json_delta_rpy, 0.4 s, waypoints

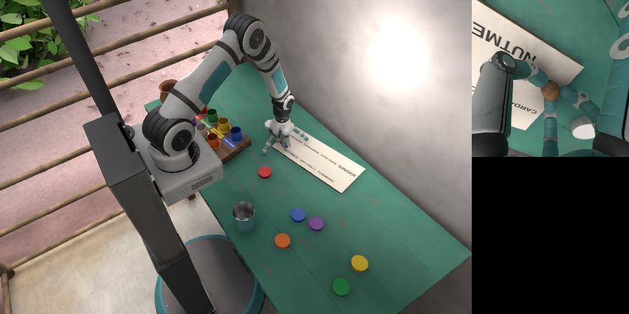R 550 118 14, 0 0 -100, 16 99 0, 20, tips 0 -18 132, 106 -34 135, 11 14 132, -10 14 133, -107 -35 134. Base. Camera -66 -694 1123, 28 59 -76, 86 -51 -9

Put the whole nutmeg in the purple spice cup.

{"arm": {"position": {"x": -0.9, "y": 1.6, "z": 15.5}, "rotation": {"roll": -0.2, "pitch": -0.2, "yaw": 0.0}, "grip": 0.03, "thumb": {"thumb_x": 0.0, "thumb_y": 3.2, "thumb_z": -2.3}, "index": {"index_x": -5.4, "index_y": 2.0, "index_z": 4.5}, "middle": {"middle_x": -1.9, "middle_y": -2.0, "middle_z": -1.3}, "ring": {"ring_x": 2.1, "ring_y": -3.0, "ring_z": -1.7}, "little": {"little_x": 7.4, "little_y": 2.5, "little_z": 5.7}}, "base": {"forward": -0.1, "left": 0.2, "turn_left": 0.0}}
